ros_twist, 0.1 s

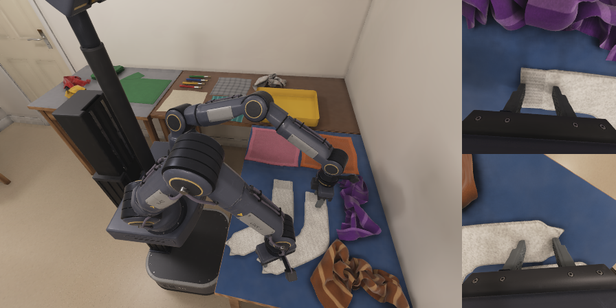R 455 -242 821, 0 0 -100, -88 -47 0, 48. L 633 12 820, 0 0 -100, -7 -100 0, 48. Base. Camera 387 -501 1589, -13 68 -72, 99 13 -5

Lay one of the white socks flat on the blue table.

right_twist: {linear: {x: -0.003, y: 0.000, z: -0.012}, angular: {x: 0.00, y: 0.00, z: 0.00}}
right_gripper: {position: 0.048}
left_twist: {linear: {x: 0.001, y: 0.000, z: -0.016}, angular: {x: 0.00, y: 0.00, z: 0.00}}
left_gripper: {position: 0.048}
cmd_vel: {linear: {x: 0.000, y: 0.000}, angular: {z: 0.00}}
